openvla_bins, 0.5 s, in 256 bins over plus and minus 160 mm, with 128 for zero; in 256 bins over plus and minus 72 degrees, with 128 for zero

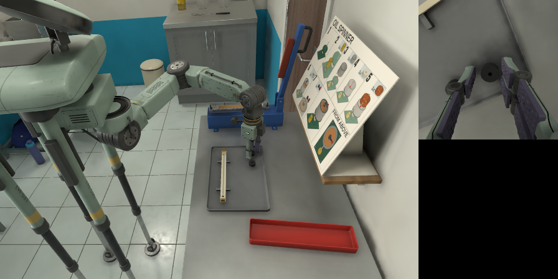R 167 45 1103, 8 77 63, 52 -58 63, 36. Base. Camera 778, -8 -77 -63

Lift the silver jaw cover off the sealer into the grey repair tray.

127 120 122 128 128 128 76 128 128 128
